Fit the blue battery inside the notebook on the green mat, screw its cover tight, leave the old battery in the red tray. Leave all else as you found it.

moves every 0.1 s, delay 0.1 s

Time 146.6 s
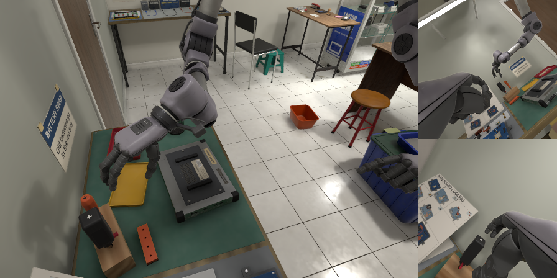C541 R452599332469591473431459440073t515503624i524590626m505590626r489540566l473537560e485568442 L594610336432573492573568508000t533422595i526390621m505460564r489462559l473464555e634552407

done
